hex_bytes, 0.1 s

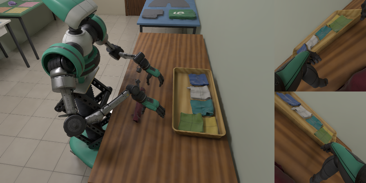R 63 819 735, 2 100 0, 100 -2 -8, 96, tips 16 -12 123, 21 106 124, 4 107 125, -12 107 121, -28 104 102. L 92 819 1002, 1 100 0, -98 1 20, 65, tips 15 -7 124, 21 -87 125, 4 -87 125, -13 -88 122, -28 -90 109. Base. Camera 1680, -2 66 75, 100 3 0

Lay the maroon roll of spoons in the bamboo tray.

8047C280580080080005A8008138068008008008007EF8008007EF80080080080081583280580080080E53E80080080080180F80080080080080080F800800800800800800800
